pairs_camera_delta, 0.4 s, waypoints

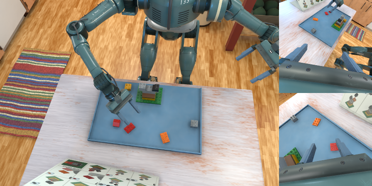R -33 106 972, 58 74 34, -66 68 -32, 64. L 446 -101 899, -70 51 50, -27 -83 48, 110. Base. Camera 1735, -6 -49 -87

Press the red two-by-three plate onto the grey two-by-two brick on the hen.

R: position x=-18 y=+36 z=+9 rotation rx=-0.3 ry=+3.5 rz=+5.7 | L: position x=+0 y=+0 z=-1 | base forward=+0 left=+0 turn_left=+0.0
